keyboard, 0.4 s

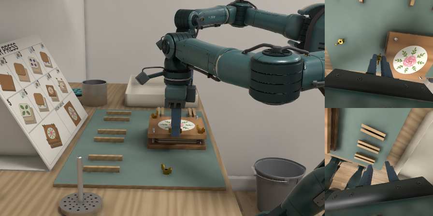R 76 284 1282, 0 100 0, -57 0 82, 36. L 41 325 941, 1 100 0, 12 0 99, 13. Base. Camera 392, 1 27 96, 100 -2 0

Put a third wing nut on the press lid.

L> d37 r14 w89 q38 x12
